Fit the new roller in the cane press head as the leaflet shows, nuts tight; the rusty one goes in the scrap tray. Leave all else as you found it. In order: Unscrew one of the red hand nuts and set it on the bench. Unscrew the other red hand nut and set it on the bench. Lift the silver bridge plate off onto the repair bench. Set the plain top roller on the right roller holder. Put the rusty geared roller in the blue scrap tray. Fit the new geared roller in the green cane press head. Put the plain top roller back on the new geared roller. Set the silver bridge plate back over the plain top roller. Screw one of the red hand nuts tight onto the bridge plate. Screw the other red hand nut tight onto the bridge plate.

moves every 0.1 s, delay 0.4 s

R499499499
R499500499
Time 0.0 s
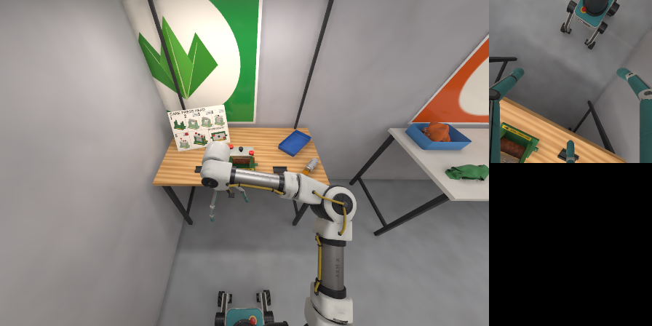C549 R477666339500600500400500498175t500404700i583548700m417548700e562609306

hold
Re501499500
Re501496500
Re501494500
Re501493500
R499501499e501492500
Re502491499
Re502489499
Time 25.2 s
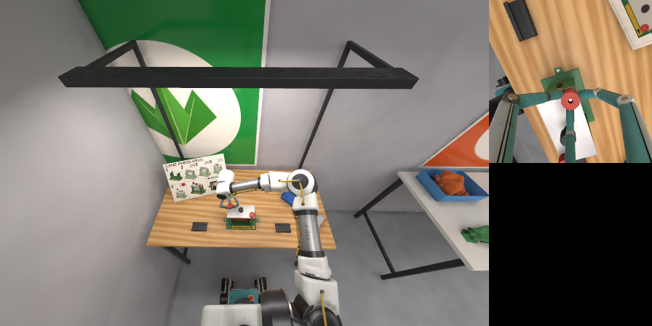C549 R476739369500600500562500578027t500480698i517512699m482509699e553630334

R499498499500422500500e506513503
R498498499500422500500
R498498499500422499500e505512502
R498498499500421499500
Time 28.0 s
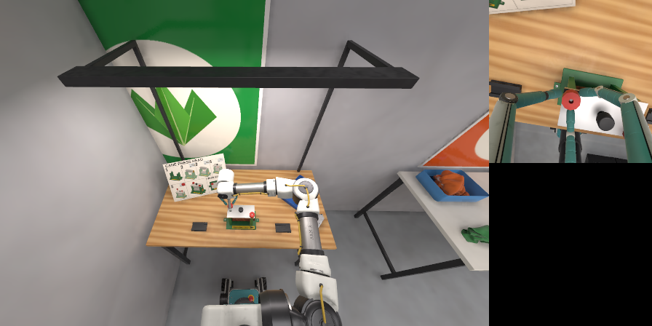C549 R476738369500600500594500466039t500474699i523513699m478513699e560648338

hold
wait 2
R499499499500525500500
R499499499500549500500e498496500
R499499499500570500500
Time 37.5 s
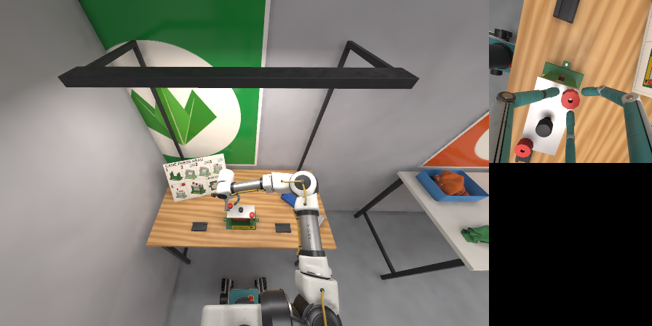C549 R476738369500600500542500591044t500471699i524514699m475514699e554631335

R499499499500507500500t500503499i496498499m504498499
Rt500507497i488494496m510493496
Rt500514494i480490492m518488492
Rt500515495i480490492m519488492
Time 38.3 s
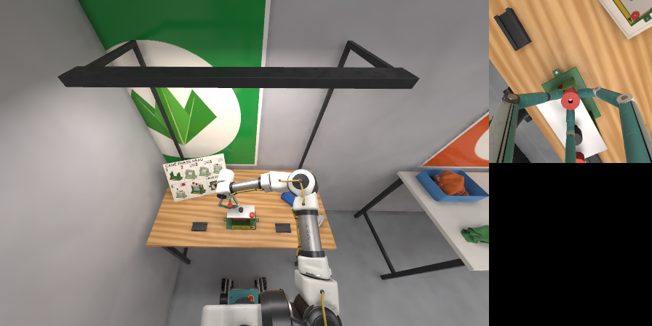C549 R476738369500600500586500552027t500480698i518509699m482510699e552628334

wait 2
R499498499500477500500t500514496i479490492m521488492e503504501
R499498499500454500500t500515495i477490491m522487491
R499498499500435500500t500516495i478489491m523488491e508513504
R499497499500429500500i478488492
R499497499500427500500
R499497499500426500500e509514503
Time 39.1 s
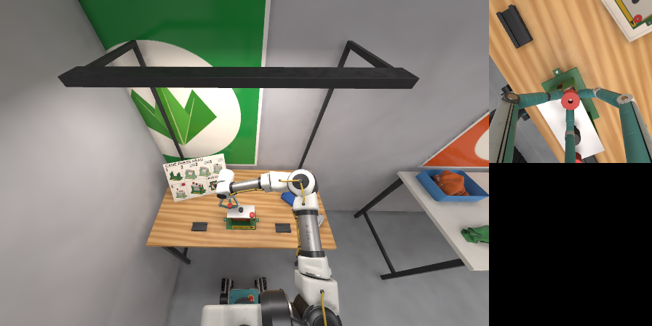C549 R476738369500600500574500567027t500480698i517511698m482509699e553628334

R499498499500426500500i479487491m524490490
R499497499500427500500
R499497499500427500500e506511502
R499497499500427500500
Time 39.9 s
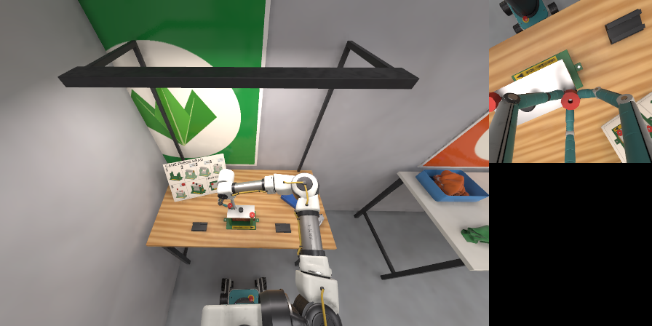C549 R476738369500600500428500569027t500480698i517510699m482509699e558637336

R499497499500426500500
R498497499500427500500
R498497499500427500500e503509501
R498497499500427500500
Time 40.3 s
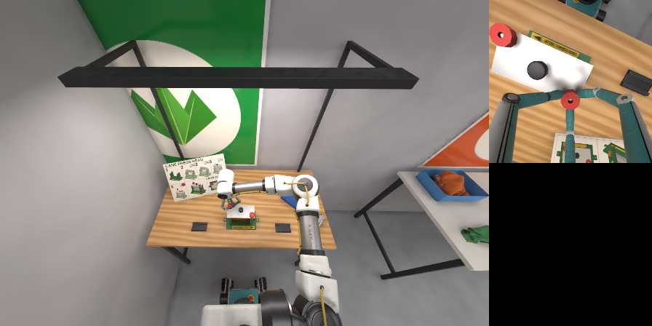C549 R476738369500600500400500493027t500480698i518510699m482510699e559641337

R498497499500426500500e501507501
R498497499501426500500t500515495i477488491m524490491
R499497499501426500500e501505501
R499497498501426500500
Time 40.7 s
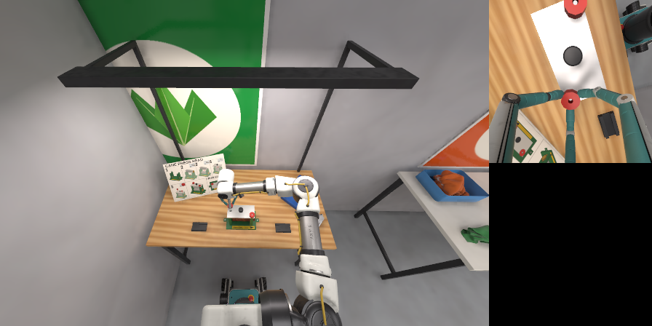C549 R476738369500600500438500422027t500481698i518510699m482510699e560644337

R499497499500426500500
R499497499500426500500e501507501
R499497499500427500500
R499496498500431500500e502503500
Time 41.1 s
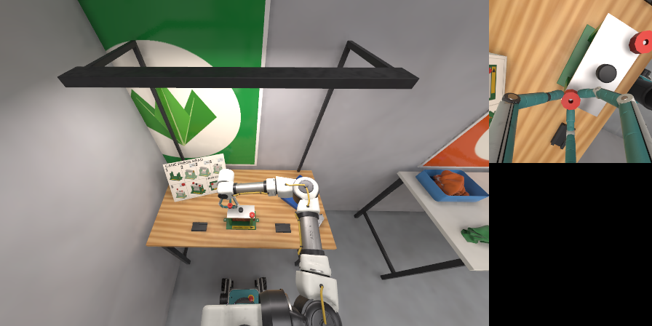C549 R476738369500600500516500401027t500481698i518510699m483510699e560646337

R499499498500450499500e501504500
R499500499500472499500
R499500499500489500500
hold
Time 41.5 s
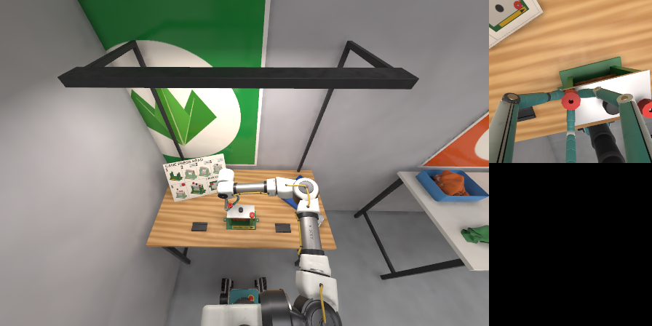C549 R476737369500600500583500444027t500481698i518510699m483511699e561648338

hold
Rt500514496i476489491m523488491
R499497498
R499492498
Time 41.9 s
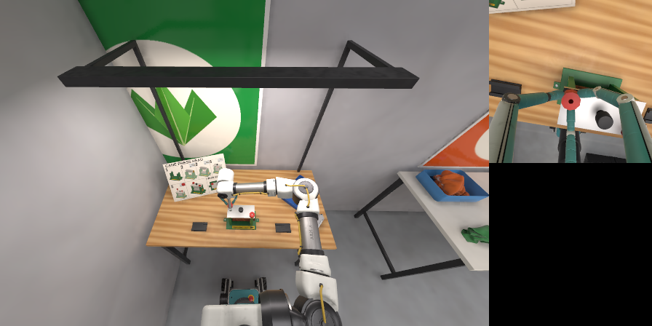C549 R476737369500600500594500467027t500481698i518510699m483511699e561648338

R499488499
R499485499
R497483501500504500500
R492481505500512500500
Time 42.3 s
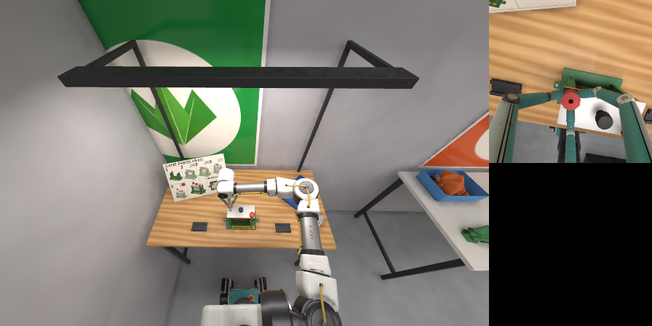C549 R476736369500600500594500467027t500481698i518510699m482510699e561648338

R484485512500522499500e480492501
R473495520500532499500e467497502
R466508526501539499500e456504503
R463519528501543500500i475490490m524489490e452512503
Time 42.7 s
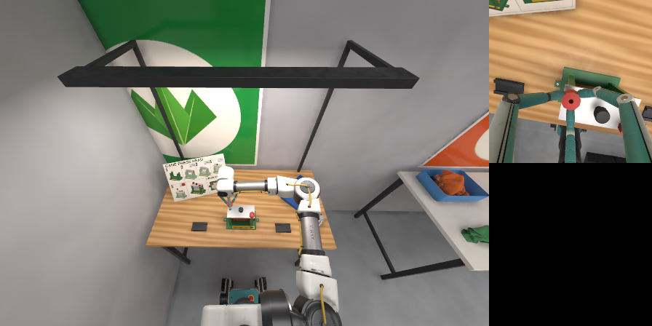C549 R475731370500600500593500463027t500481698i518510699m482510699e561646337

R465528526501544500500
R468534524501544500500
R472539522501544500500
R475542519501544500500
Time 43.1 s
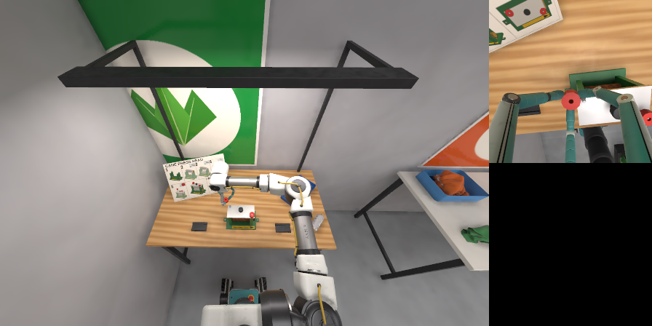C549 R466732377500600500571499430027t500481698i518510699m482510699e548646338

R479545516501544500500e464531494
R483547513501544500500e468530492
R487549509502544500500e470531493
R490551507502544500500t500513496i475490490m525490490e475533491
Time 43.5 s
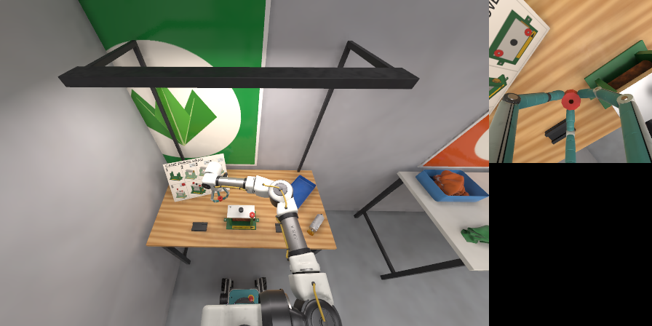C549 R457745385501600499528499404027t500481698i518510699m482510699e534655338

R493548503501538500500e478532491
R496542502501527500500e483529491
R498531500501516500500e488520493
R499522499
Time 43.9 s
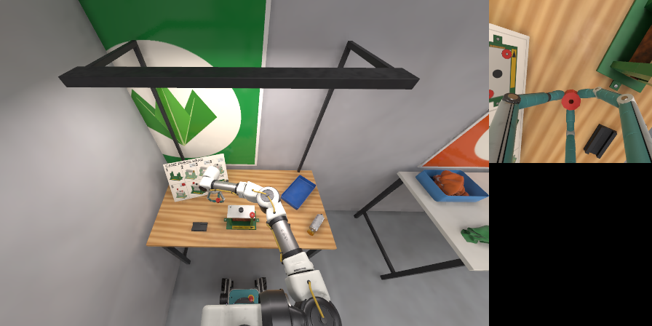C549 R452761389500600500479500402027t500481698i518510699m482510699e524665336

R500513499
hold
hold
hold
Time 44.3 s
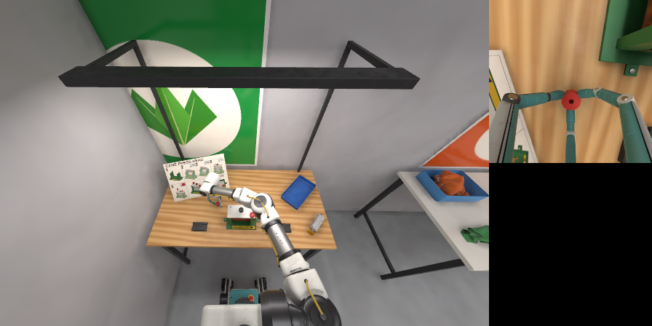C549 R452773390500600500455500411027t500481698i518510699m482510699e519672333

hold
hold
R500500498
Rt500512497i474491490
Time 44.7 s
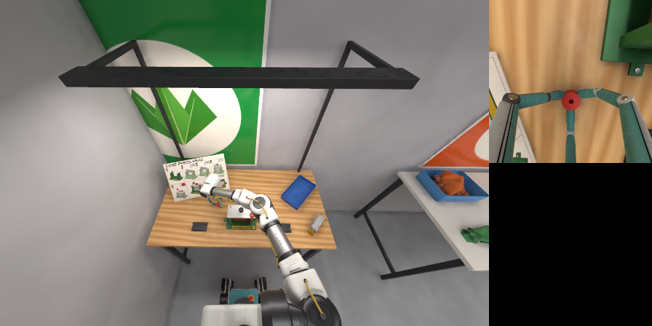C549 R452775390500600500455500411027t500481698i518510698m482510698e519674333

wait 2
Rt500509498i480493493m519493494
Rt500503499i493497498m507497498
Rt500499500i501500500m499500500
Rt500499500i501501500m499501500
Rt500498500i501501500m499501500
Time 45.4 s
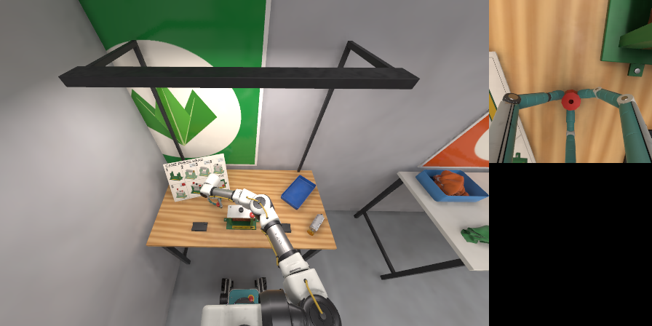C549 R452775390500600500455500411027t500481698i517510698m482510698e519674333

Rt500498500i501501500m499501500
Rt500495500i504502500m496502500
Rt500495500i504502500m496503500
Rt500495501i504502501
Rm499501501
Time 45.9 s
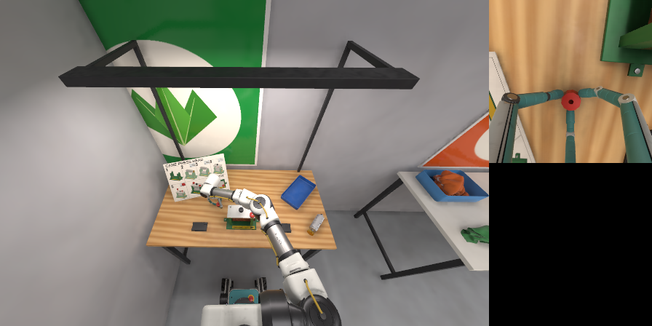C549 R452775390500600500455500411032t500479698i520511699m480512699e519674333

Rm499500501
Rt500499500
hold
hold
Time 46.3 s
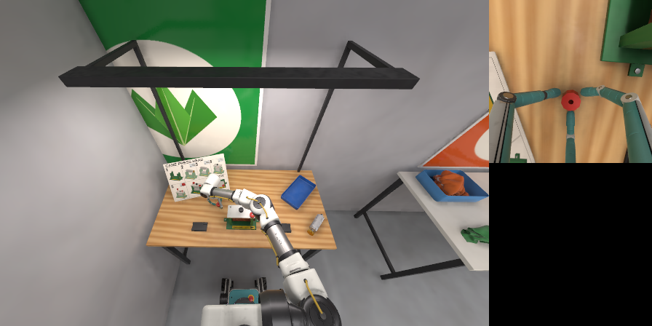C549 R452775390500600500455500411045t500471699i525514700m475514700e519674333

R500490498
R500480498500502500500
R502464498500510500500
R504451496500519500500
R510441493500527501500e525460511
R516438488500532500500e533454509
R525439483500534500500
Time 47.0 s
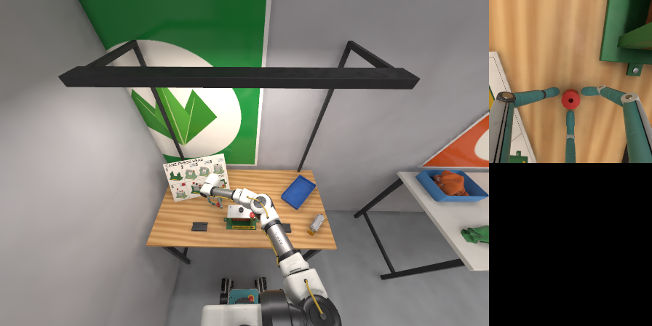C549 R452772390500600500454501411045t500471699i525514700m475514700e521671334

R531442479499535500500
R538447476499535500500e551457502
R543453473499535500500e555459498
R547459470499535500500e556462495
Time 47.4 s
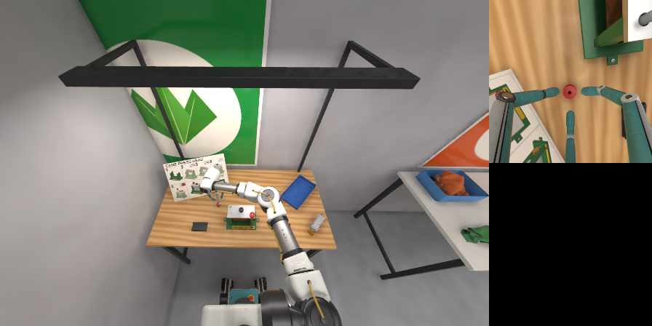C549 R455754388500600501430501429045t500471699i525514700m475514700e532656337

R550465468499536500500e558465491
R553470467499536500500e559470488
R555476466499536500500e559472484
R556482464499535500500
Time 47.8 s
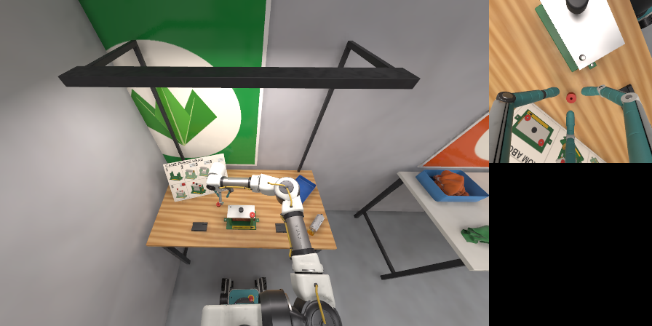C549 R468737380500600501408500461045t500471699i525514700m475514700e550642337

R556487463499535500500
R556495463499535499500
R555503465499535499500e553492477
R545516471499531499500e544499481
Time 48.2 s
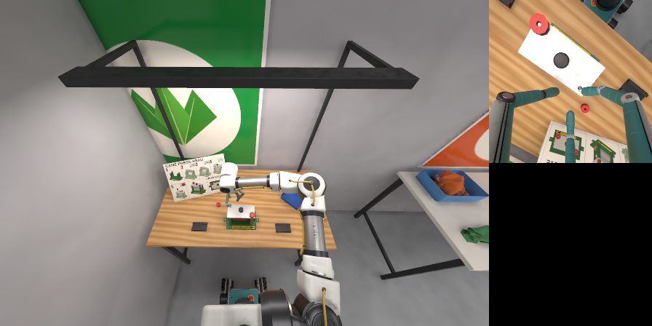C549 R485727370500600501400500501045t500471699i525514700m475514700e570632333

R534526478499526500500e531507488
R518530487499517500500e516512496
R508529493
R501523497
